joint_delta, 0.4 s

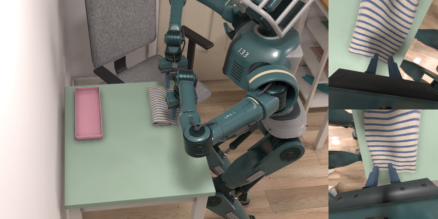R joints 101 44 -112 127 -89 65 -21, 336 -116 40, -3 16 -99, 98 21 1, 28. L joints 81 36 -91 128 -101 81 14, 325 60 40, 2 -15 -99, -98 -21 1, 28. Torso joints 295. Base. Camera 533 1356 1290, -8 -72 -68, -100 6 6

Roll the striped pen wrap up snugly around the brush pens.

R442526529454516399497500 L451532524460486382348500 B500500500
